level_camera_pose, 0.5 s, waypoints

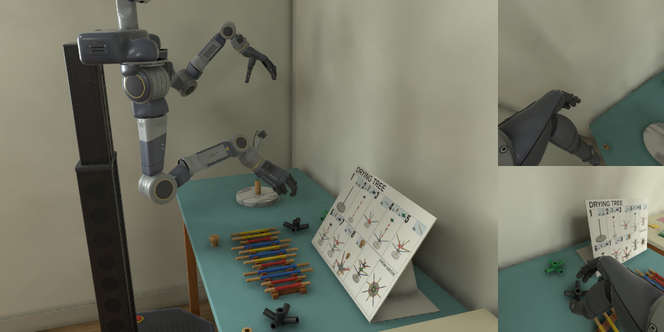R 110 571 1427, 29 86 41, 81 1 -59, 43, tips 15 18 125, 24 75 125, 6 76 125, -10 41 66, -22 39 59. L 43 247 1882, 7 100 -4, -98 6 -18, 96, tips 15 12 123, 21 -106 124, 4 -106 125, -13 -107 122, -28 -104 102. Base. Camera 718, -1 32 95, 100 3 0
R528643607529586541581501441043t500500500i500500500m500500500r500500500l500500500 L511562720507600496402506482096t500500500i500500500m500500500r500500500l500500500 B500500500

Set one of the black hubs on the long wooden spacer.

R533658599535587535571500429043m500499500r500500499 B501500500
